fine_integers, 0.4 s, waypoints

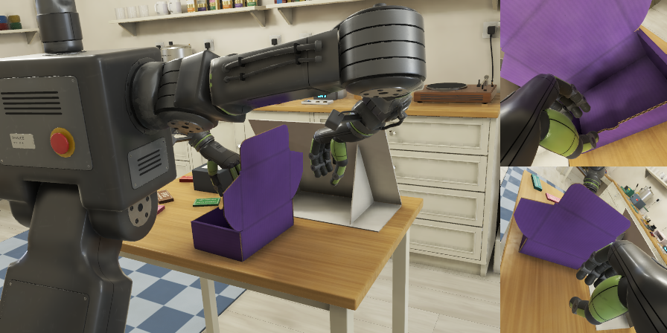R 303 -364 1021, 13 17 -98, 54 82 22, 26, tips 15 26 124, 21 67 126, 3 67 125, -12 68 121, -28 70 110. L 458 -55 905, 3 -9 -100, 12 99 -8, 29, tips 15 -25 124, 21 -69 125, 4 -69 125, -13 -70 122, -27 -72 109. Base. Camera -605 -605 1335, 87 40 -29, 39 -92 -8
30294,-36436,102143,8763,29233,3143,2597,1455,2642,12416,2086,6735,12559,350,6743,12511,-1216,6797,12137,-2795,6975,10956,45818,-5502,90525,1787,31000,-1314,2920,1530,-2480,12424,2074,-6917,12525,375,-6884,12526,-1287,-6981,12157,-2708,-7166,10944,0,0,0

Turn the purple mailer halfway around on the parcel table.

30284,-36425,102141,8762,29234,3147,2594,1473,2693,12394,2142,6735,12510,352,6748,12508,-1213,6802,12134,-2795,6971,10958,45731,-5150,90074,3955,31093,-1141,2945,1536,-2458,12426,2071,-6924,12523,377,-6890,12522,-1285,-6988,12154,-2723,-7097,10946,-20,-5,4
